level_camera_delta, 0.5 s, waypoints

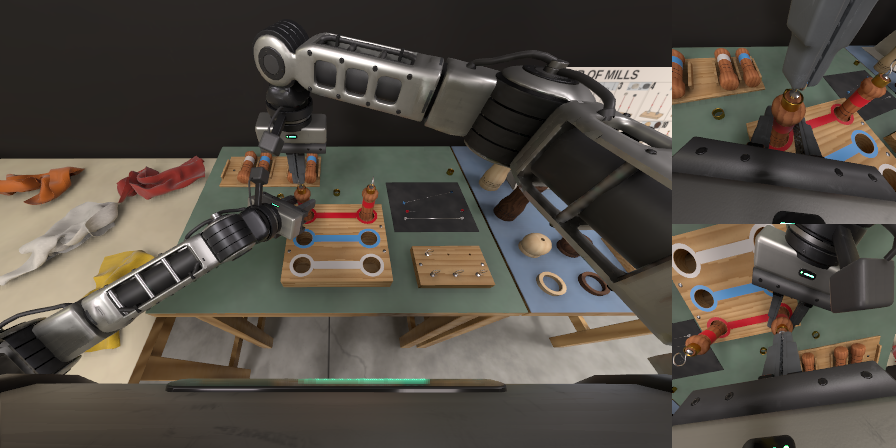R -76 320 344, -4 100 -1, -100 -4 -3, 1. L -75 399 345, 44 47 77, 87 0 -50, 27. Base. Head 0 55. Camera 488, 0 82 57, 100 0 0

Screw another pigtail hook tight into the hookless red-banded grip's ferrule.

R501504501500636499499 L500500500500500500474 B500500500
